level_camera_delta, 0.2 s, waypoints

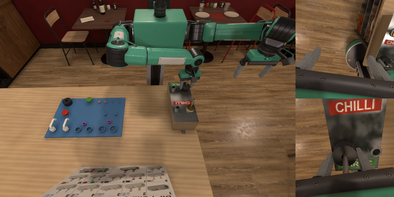R 229 619 579, 0 100 0, -99 0 -11, 52. L 467 441 483, 0 100 0, -100 0 0, 110. Base. Camera 758, -1 79 62, 100 1 0

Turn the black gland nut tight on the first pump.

R500501501500556500490 L500500500 B500500500
